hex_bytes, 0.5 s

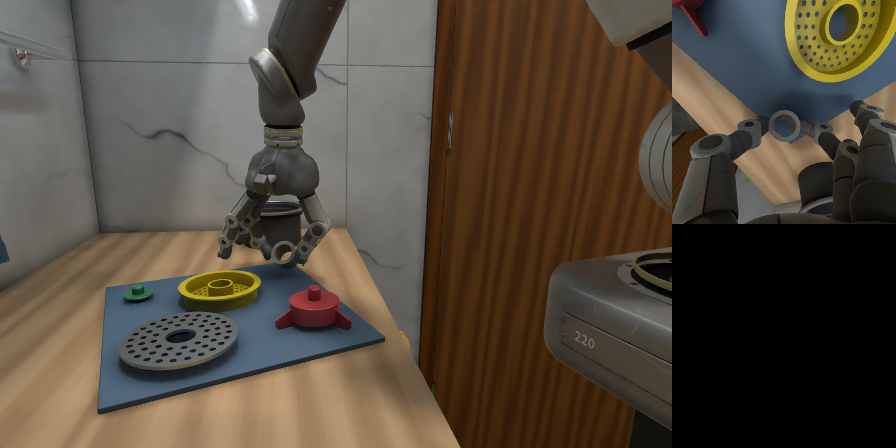R -86 208 692, -3 99 13, -96 -7 26, 36, tips 0 -30 175, 30 94 176, 0 29 178, -30 99 175. Base. Camera 262, 0 23 97, 100 0 0

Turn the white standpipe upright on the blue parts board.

7D980C7D47EDC8F74CDBF800800800800800800800800800800800800800800800
